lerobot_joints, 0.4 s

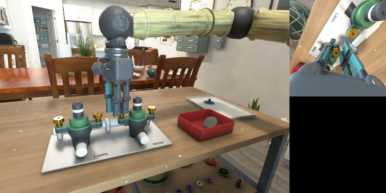R joints 99 6 84 94 98 84 -13, 645 235 919, 0 0 -100, 99 17 0, 24. Torso joints 567. Camera 221 424 1105, 79 -53 -31, -55 -83 4
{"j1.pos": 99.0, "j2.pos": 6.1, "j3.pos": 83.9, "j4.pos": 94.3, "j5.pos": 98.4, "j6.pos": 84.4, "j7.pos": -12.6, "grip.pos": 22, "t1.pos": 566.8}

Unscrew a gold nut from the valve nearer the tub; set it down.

{"j1.pos": 97.5, "j2.pos": 7.2, "j3.pos": 85.9, "j4.pos": 96.1, "j5.pos": 97.4, "j6.pos": 86.1, "j7.pos": -60.9, "grip.pos": 17, "t1.pos": 565.4}
